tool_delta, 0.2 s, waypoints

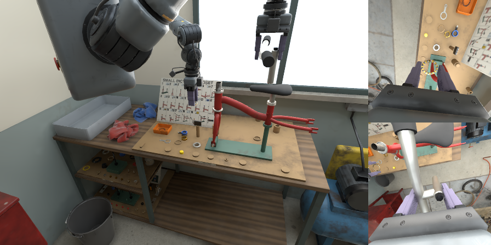R 274 159 695, 0 100 0, 95 0 -33, 61. L 21 387 863, 0 100 0, 33 0 95, 41. Base. Camera 698, -3 50 86, 100 6 0

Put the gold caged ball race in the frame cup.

R500500498500500500490 L502508446500501500497 B500500500
